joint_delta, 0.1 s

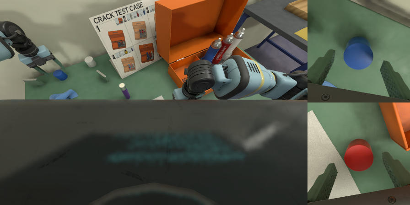R joints 81 40 -81 131 69 -95 73, 324 -134 65, 1 2 -100, 26 -96 -1, 76. L joints 105 59 -106 58 -81 75 -146, 528 563 63, -1 0 -100, 59 -81 -1, 77. Torso joints 474. Base. Head 0 66. Camera 126 0 521, 41 0 -91, 0 -100 0

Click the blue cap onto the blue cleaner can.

R479499472480458529489500 L466483497472505468490497 B500500500 E501499
